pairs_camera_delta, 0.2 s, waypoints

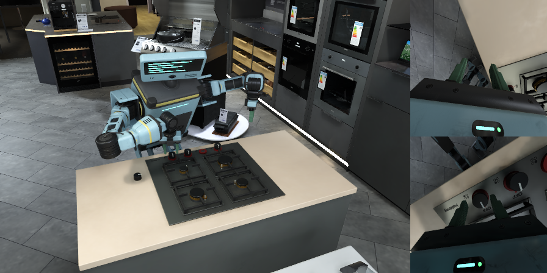R -179 78 1677, -1 76 65, 100 -5 8, 51. L 272 -109 1855, 0 88 48, -24 47 -85, 51. Base. Camera 1812, 0 -87 -49

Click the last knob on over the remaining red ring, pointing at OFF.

R: position x=-21 y=-1 z=-28 rotation rx=-1.5 ry=+5.2 rz=+2.9 grip=+3 | L: position x=+0 y=+0 z=+0 | base forward=+0 left=+0 turn_left=+0.0
